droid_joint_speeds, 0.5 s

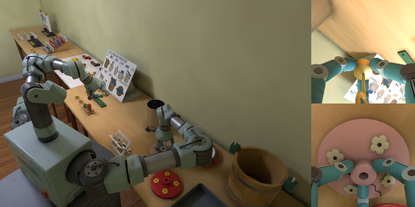R joints 97 43 -99 109 -118 101 -137, 474 -206 48, 0 0 -100, 99 -16 0, 32, tips 0 -24 146, 21 11 146, -21 12 146. L joints 124 49 -92 133 120 -105 91, 454 193 259, 58 -3 -82, -73 44 -53, 23, tips 0 19 146, 16 -10 146, -17 -10 146. Torso joints 255. Base. Camera -204 -610 869, 69 47 -56, 58 -82 2

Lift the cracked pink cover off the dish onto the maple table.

[-0.02, 0.00, -0.01, 0.00, -0.01, -0.02, 0.01, 0.88, 0.000, 0.000, 0.000, 0.000, 0.000, 0.000, 0.000, 0.000, 0.000, 0.00, 0.00, 0.00, 0.00, 0.00, 0.00, 0.00, 0.94, 0.000, 0.000, 0.000, 0.000, 0.000, 0.000, 0.000, 0.000, 0.000, 0.000, 0.000, 0.000, 0.000]
